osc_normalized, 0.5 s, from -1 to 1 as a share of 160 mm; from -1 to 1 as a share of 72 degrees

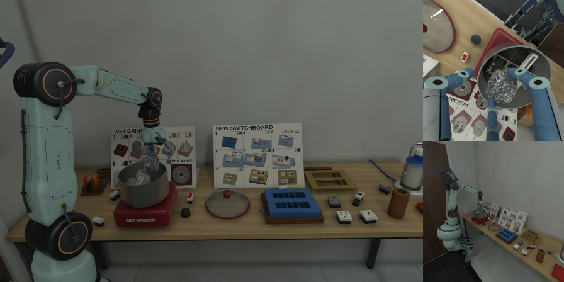R 364 -104 244, -1 2 -100, -18 98 2, 66, tips 0 -47 147, 34 16 149, -35 16 149. Base. Camera -480 -523 724, 89 21 -41, 20 -98 -5

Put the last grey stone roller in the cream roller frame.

[-0.005, 0.028, -0.228, 0.004, 0.002, -0.004, 0.28, 0.000, 0.000, 0.000, 0.000, 0.000, 0.000, 0.000, 0.000, 0.000, 0.000, 0.000, 0.000]
